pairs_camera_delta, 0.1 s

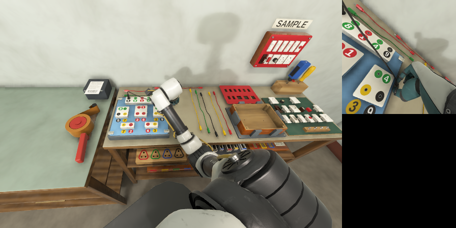R -8 -27 737, 2 74 67, 0 -67 74, 6, tips 15 31 124, 16 61 125, 6 44 74, -10 41 66, -21 39 60. Base. Head -38 46. Camera 578, 5 -64 -77

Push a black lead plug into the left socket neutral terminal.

position x=+0 y=+0 z=+0 grip=-5 thumb thumb_x=+0 thumb_y=+4 thumb_z=+0 index index_x=+0 index_y=-5 index_z=+1 ring ring_x=+0 ring_y=+0 ring_z=-1 little little_x=+1 little_y=-1 little_z=+0 | base forward=+0 left=+0 turn_left=+0.0
